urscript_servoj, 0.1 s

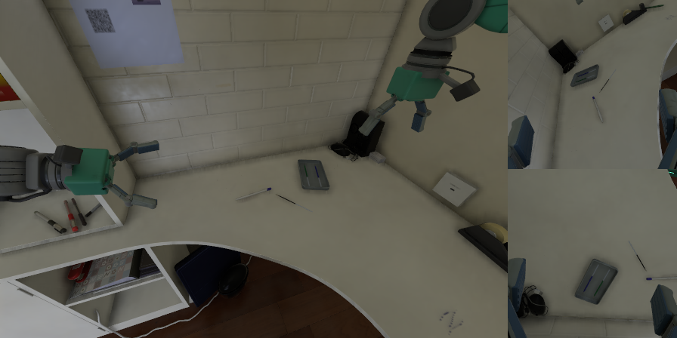R joints 152 53 34 104 -58 -83 35, 454 -410 289, 0 1 -100, 5 100 1, 116. L joints 128 48 37 119 37 -27 32, 461 117 247, 14 -95 -29, -93 -2 -37, 116. Torso joints 203. Base. Camera 126 -18 499, 76 -16 -63, -20 -98 0
servoj([2.6600, 0.9233, 0.6014, 1.8211, -1.0097, -1.4417, 0.6064]) # right
rq_move(0) # right
servoj([2.2421, 0.8423, 0.6437, 2.0773, 0.6475, -0.4787, 0.5600]) # left
rq_move(0) # left
set_torso([0.203])
set_base([0.000, 0.000, 0.0000])

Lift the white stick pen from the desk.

servoj([2.6419, 0.9125, 0.5855, 1.8535, -0.9922, -1.3325, 0.7826]) # right
servoj([2.2088, 0.7395, 0.6714, 2.0450, 0.6955, -0.3948, 0.5955]) # left
